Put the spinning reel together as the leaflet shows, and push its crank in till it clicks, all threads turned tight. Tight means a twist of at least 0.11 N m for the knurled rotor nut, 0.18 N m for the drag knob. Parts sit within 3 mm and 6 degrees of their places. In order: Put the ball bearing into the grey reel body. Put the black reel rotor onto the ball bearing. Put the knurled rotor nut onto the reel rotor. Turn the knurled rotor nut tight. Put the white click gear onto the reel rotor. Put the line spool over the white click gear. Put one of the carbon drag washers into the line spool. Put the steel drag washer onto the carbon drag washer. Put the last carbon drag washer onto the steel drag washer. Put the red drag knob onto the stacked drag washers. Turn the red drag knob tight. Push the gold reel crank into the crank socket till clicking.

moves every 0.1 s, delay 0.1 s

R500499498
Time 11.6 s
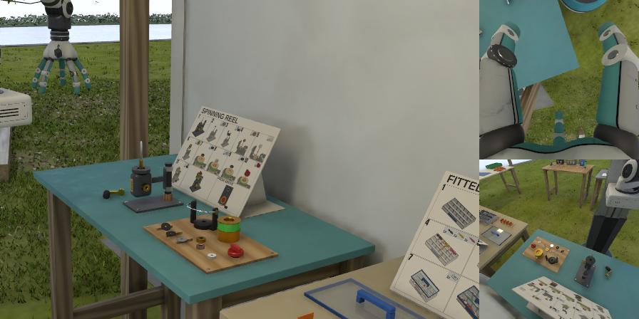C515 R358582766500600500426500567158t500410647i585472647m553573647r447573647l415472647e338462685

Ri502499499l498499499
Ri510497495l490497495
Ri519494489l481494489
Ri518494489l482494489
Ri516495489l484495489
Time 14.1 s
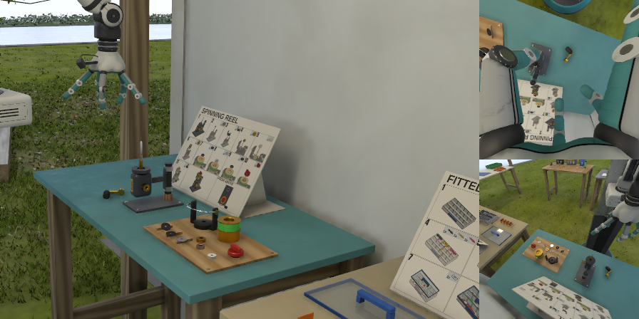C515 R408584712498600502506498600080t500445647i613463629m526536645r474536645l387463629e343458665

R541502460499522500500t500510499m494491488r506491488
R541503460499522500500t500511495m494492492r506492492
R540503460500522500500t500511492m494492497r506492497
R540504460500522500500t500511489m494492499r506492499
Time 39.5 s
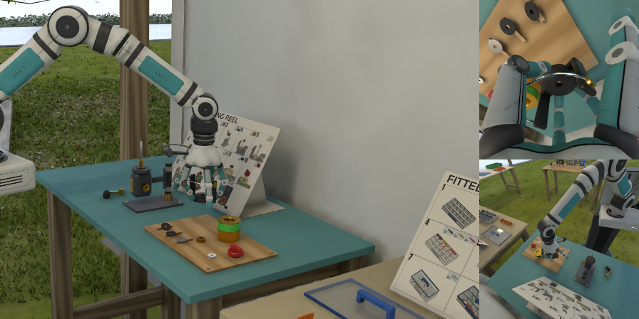C515 R481638674501600500585500553052t500467646i599468640m520528647r480528647l403468642e392525664

R476454517500505501500i494502503l501501500
R471459520500504501500i495502503l501501500
R466464523500504501500i495502502m496494497
R463469526500505500500l503501501
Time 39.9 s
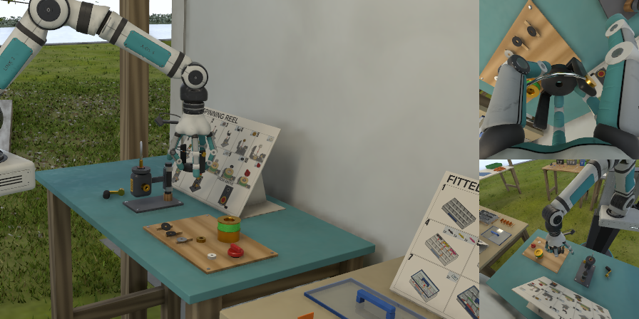C515 R472618682500600500588500547052t500467646i593470643m520528647r480528647l406470643e379516665

R461474528500505500500l504501502
R459480529500504501500
R457485529501504501500
R457489529501505500500
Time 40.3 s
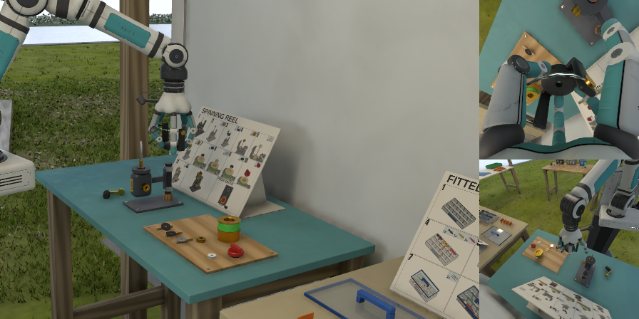C515 R456607694501600500591500541052t500467646i589471645m520528646r480528647l410471645e364509667

R457492529500505500500
R461495527500504501500
R467498523
R476502516501502501500
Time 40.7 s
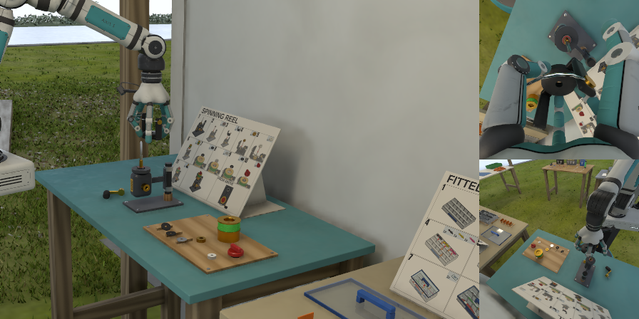C515 R439604708501600499594499535052t500467646i589471645m520528646r480528647l411471645e353505667

R485505509
R493505504
hold
hold
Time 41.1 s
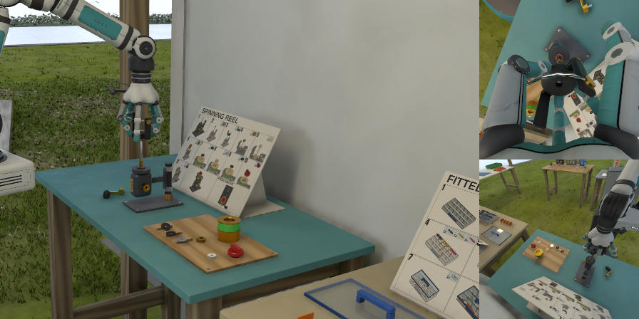C515 R432606713500600500594500533052t500467646i589471645m520528646r480528647l411471645e350504667

hold
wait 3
R500499498
hold
hold
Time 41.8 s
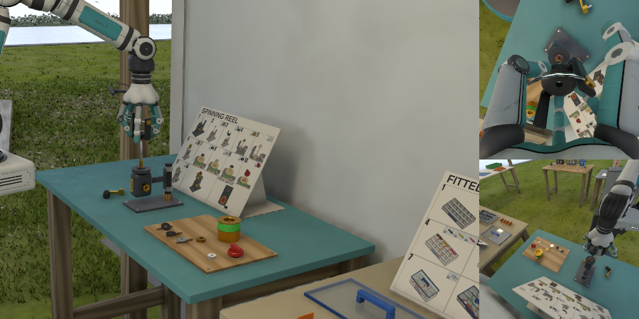C515 R432606713500600500594500533052t500467646i589471645m520528646r480528647l411471645e350504667

R500499499
R500500499
R500504499
R500509499
R499512499
R499514499
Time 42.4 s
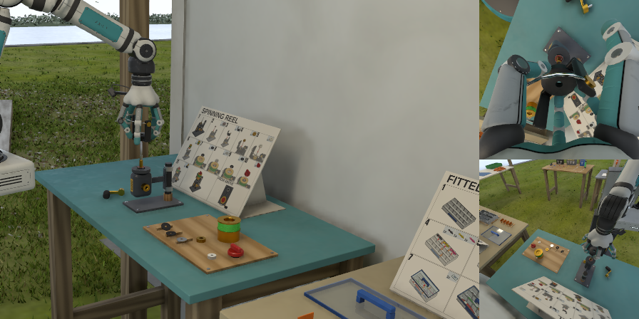C515 R432607713500600500594500533052t500467646i589471645m520528646r480528647l411471645e351504667

R499518499
R500523499
R500526499t500508497m497494498r505493497
R500526499
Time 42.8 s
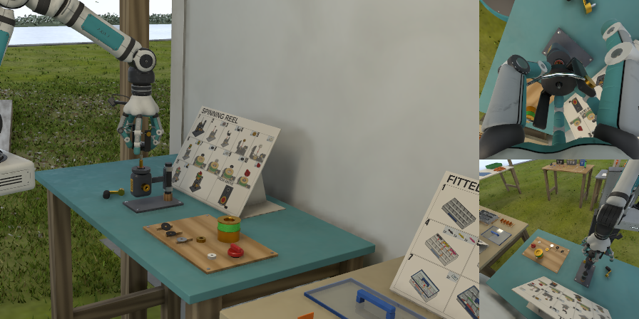C515 R432616713500600500594500533052t500467646i589471645m520528646r480528647l411471645e354505669

R499523499
R499520499
R499515499
R500510499t500506498m497496499r503495498
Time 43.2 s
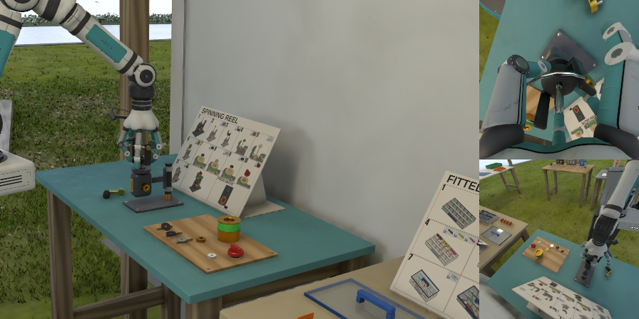C515 R432627713500600500594500533052t500466646i589471645m520528646r480528646l411471645e358507672

R500504499t500502499m499499499r501498499
Rt500499500m500501500r500501500
Rr500501500
Rt500499500m501501500r499501500
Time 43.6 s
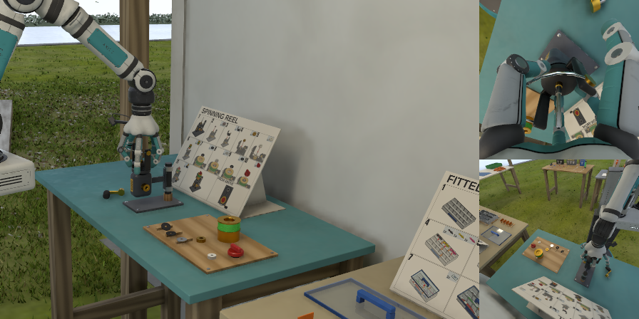C515 R432630713500600500594500533054t500465646i589471645m521528646r479528646l411471645e360508672

Rr499501500
Rt500497500i503499499m502502500r498502500l497499499
Rt500493500i510497495m504505500r496505500l490497495
Rt500490500i513496492m506508500r495508500l487496492
Rt500489500i513496492m507510500r493509500l488496492
Rt500489500i511496492m507510500r493510500l489496492
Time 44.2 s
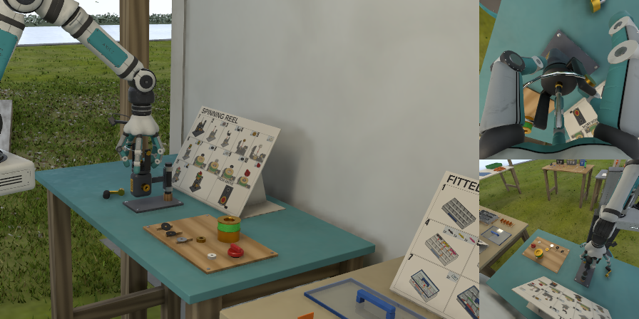C515 R432630713500600500594500533071t500456647i599468640m526535646r475535647l401468640e360508672

Rt500489500i508497494m507510500r493510500l489496491
Rt500489500i507498495m507510500r493510500
Rt500491500i505498496l495498495
Rt500495500i504499497
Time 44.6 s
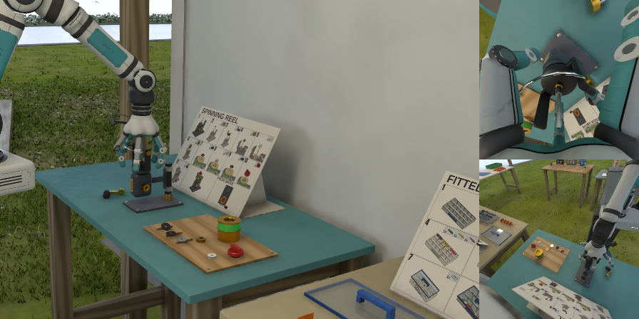C515 R432630713500600500594500533099t500442647i610464632m534546647r466546647l389464631e360508672

Ri502499498
Rr499501500
Rl499500500
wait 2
R499491499
R499482499
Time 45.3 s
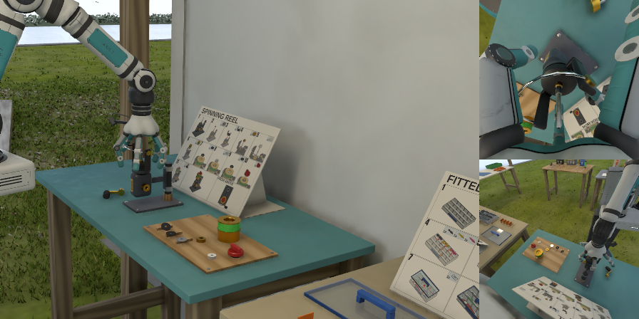C515 R432630713500600500594500533105t500439647i612463629m536549646r464549647l387463629e360508672

R500469499
R500460498t500502500m499499500r501499500
R501459496t500505500m497496500r503496500
R505465493500499500500t500508500m495493500r505493500
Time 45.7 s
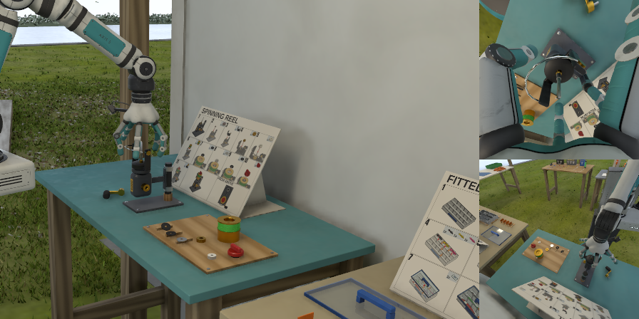C515 R432618713500600500594500533105t500440647i612463629m536549646r464549647l387463629e354505669

R514475482500496500500t500510500m493491500r506491500
R524484470500491500500t500511500m493490500r507490500
R530493463499487500500t500511500m493490500r507490500
R532498461499483500500t500511500m493491500r507490500
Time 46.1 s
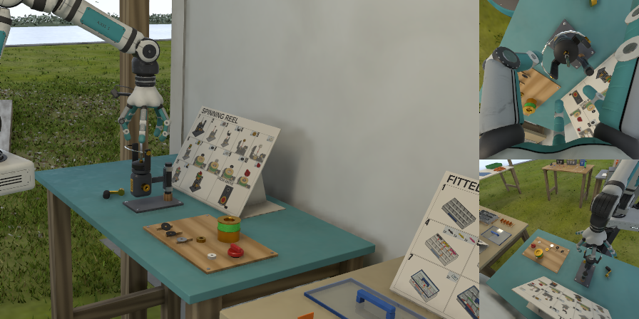C515 R436607708501600501593499537087t500449647i612463629m530541646r470542647l387463629e352504666

R532501460500482500500t500511500m493491500r507490500
R531503460500482500500t500511500m493491500r507491500
R531505460499481499500t500512500m493490500r507491500
R531506460499481499500t500511500m493491500r507491500
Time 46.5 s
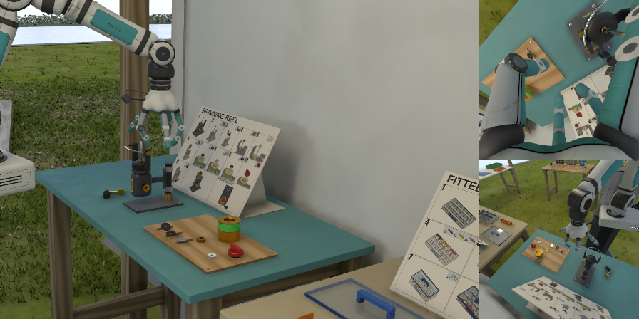C515 R450607689500600501579500561056t500464647i612463629m521529647r479529647l387463629e359506664

R531508461500481500500t500504499i499500501m498497499r502497499l501500501
R531511461500482500500t500501500i501500500m500499500r501499500l500501500
R531515462499482499500t500502500m499498500r502498500l500501500
R529517463499481499500t500503499i499500500m499498499r502498499l501500500
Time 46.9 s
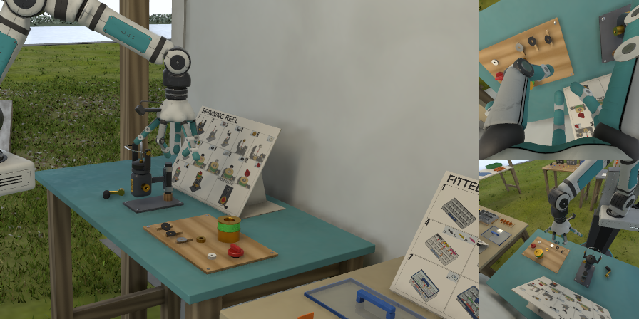C515 R463611671499600501559500581039t500473646i613463629m516522646r484522646l387463629e369510661

R527521465500481499500t500506498i498501502m496496498r503495498l501500500
R526526467500482499500t500501500i501500499m499499500r501499500l497499497
R524532470500482499500t500501500m499499500r501499500l496499496
R521536473500481499500t500498501m501501501r499501501l495498495
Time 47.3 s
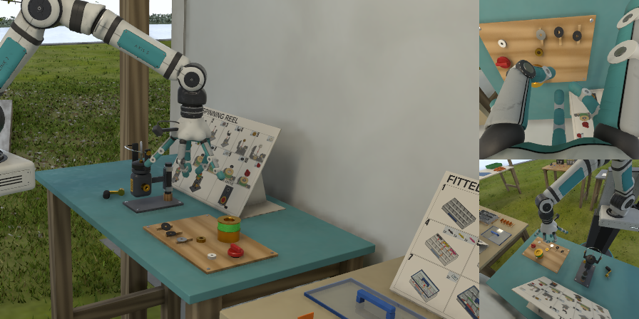C515 R473618658500600501538500593031t500477645i610464632m514520645r486519646l392465634e381517656

R516540479499481499500i504499496m500500501l498499498
R512543484499482499500
R507540490500486499500
R503534495500490499500l496499496
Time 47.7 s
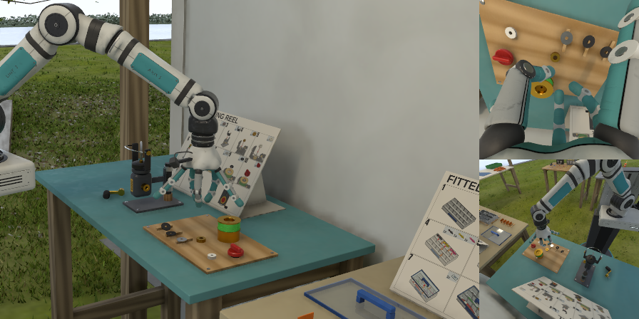C515 R482635647500600500511500599033t500476646i611464631m515520647r486520646l392465633e393526652

R500524498500494499500
R499515499
R499506500
hold
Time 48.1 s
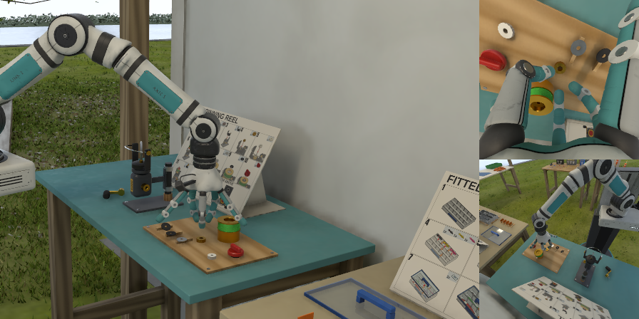C515 R483648644500600501497499600033t500476646i611464631m514520647r485520646l392465633e398531651

hold
hold
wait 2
R497498501
hold
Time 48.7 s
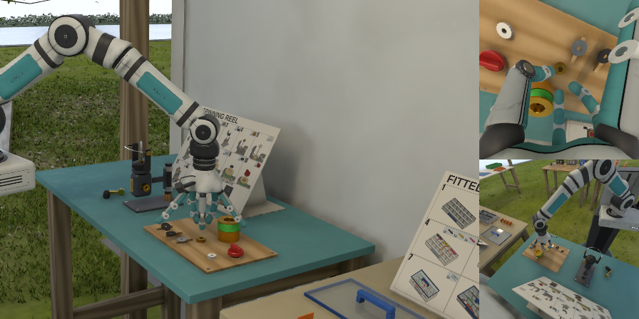C515 R483649645500600500498500600033t500476646i611464631m514520647r485520646l392465633e398531651

hold
hold
R498507499
R498515499
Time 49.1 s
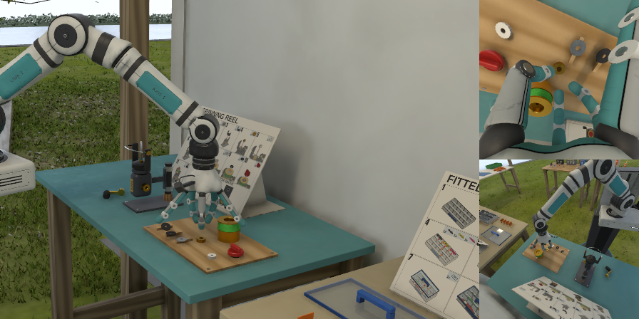C515 R483649645500600500498500600033t500476646i611464631m514520647r485520646l392465633e397531651

R498521499
R499521500
R499516500
R499510500
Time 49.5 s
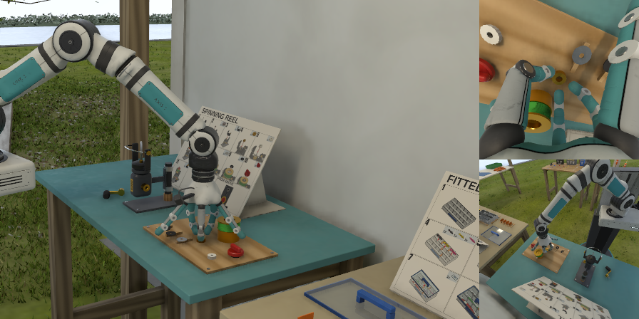C515 R483658645500600501498499600033t500476646i611464631m514520647r485520646l392465633e401535651

R499504500
hold
Rt500501500i502499498m499499500r501499500
Rt500504500m497496500r503496500
hold
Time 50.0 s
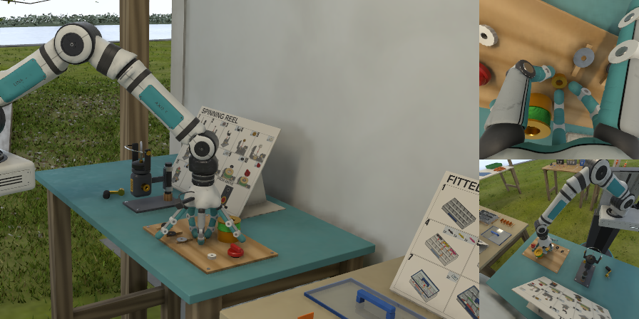C515 R483660645500600501498499600033t500476646i611464631m514520647r486520646l392465633e402536651

Rt500504500m497496500r503496500
Rt500501499m499498499r501499499
Rt500505498i499500501m497496498r503496498l498499498
Rt500505498i496501504l501500501
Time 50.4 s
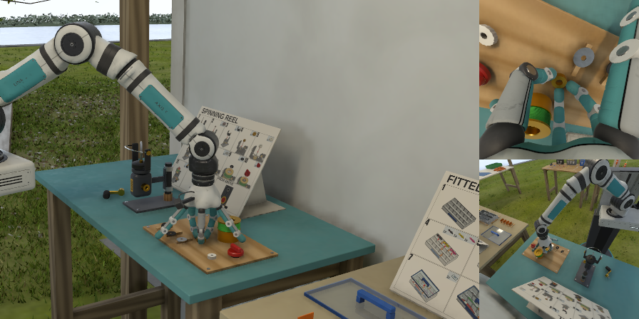C515 R483660645500600501498499600023t500480646i611464631m511516646r489516646l392465633e402536651

Ri494502505l503501503
Ri494502505l504501503
Ri494502504l504501503
Ri494502504l503501502
